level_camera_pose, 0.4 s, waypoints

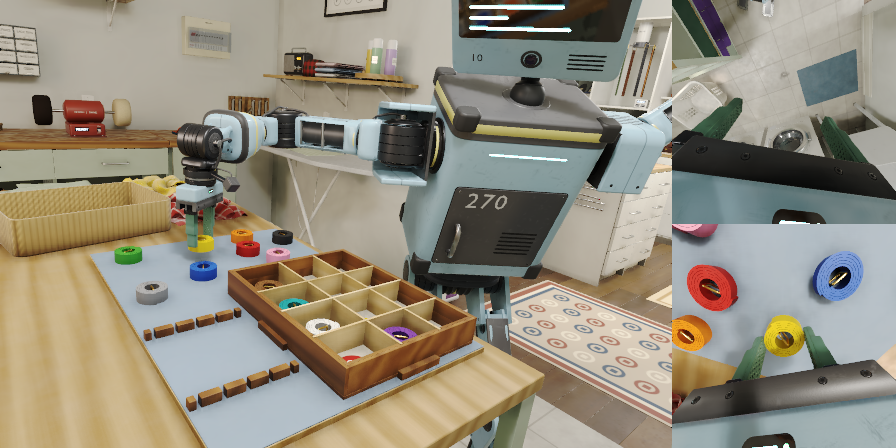R -269 336 939, -1 100 0, -26 0 -97, 53. L 779 55 720, 0 100 0, 100 0 8, 110. Base. Camera 1278, 2 29 96, 100 -8 0
R433584485499600500474500403053 L695514430500600500600500508110 B500500500

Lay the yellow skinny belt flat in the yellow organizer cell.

R445573476500600500476500403043
